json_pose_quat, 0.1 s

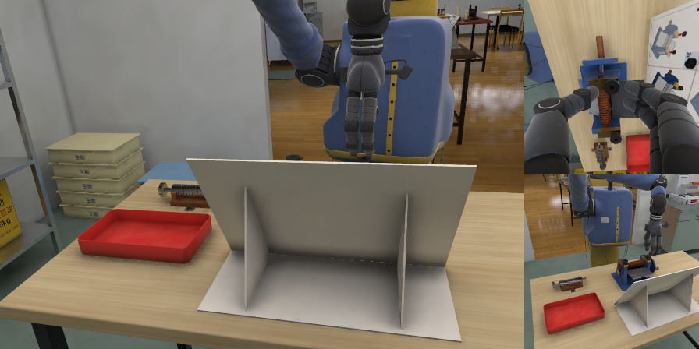R 738 106 203, 1 0 -100, 100 7 1, 42, tips 0 -33 177, 15 31 178, -15 31 178. Camera 1589 312 492, -82 -43 -38, -44 89 -7
{"arm": {"position": [0.738, 0.106, 0.203], "rotation": [0.005, 0.681, 0.732, 0.003], "gripper": 0.042, "thumb": [0.000, -0.033, 0.177], "index": [0.015, 0.031, 0.178], "middle": [-0.015, 0.031, 0.178]}}

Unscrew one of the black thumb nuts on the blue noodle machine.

{"arm": {"position": [0.737, 0.106, 0.194], "rotation": [0.004, 0.680, 0.733, 0.003]}}
